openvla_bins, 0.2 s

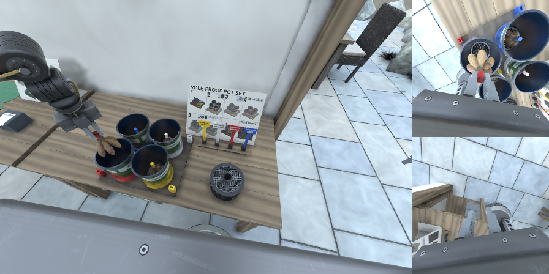R 624 87 447, 0 60 80, 29 76 -58, 26. L -410 -11 563, 1 60 80, 76 -52 39, 15. Base. Camera 750, 0 -60 -80

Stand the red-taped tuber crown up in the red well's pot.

128 128 128 128 128 128 59 127 133 134 128 128 128 0 128 128 128
